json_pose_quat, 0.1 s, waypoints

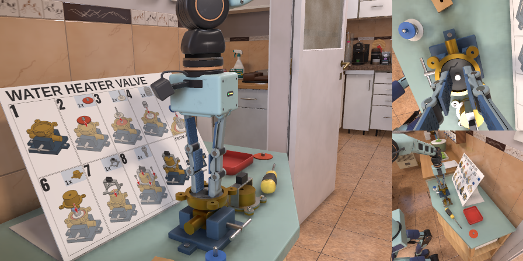R 470 229 938, 0 -1 -100, 99 -13 0, 22. Base. Camera 240 718 1157, 44 -87 -23, -90 -44 -3
{"arm": {"position": [0.470, 0.229, 0.938], "rotation": [0.003, 0.752, 0.659, -0.002], "gripper": 0.022}, "base": [0.000, 0.000, 0.000]}

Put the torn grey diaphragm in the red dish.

{"arm": {"position": [0.470, 0.229, 0.939], "rotation": [0.000, 0.755, 0.656, -0.002], "gripper": 0.008}}
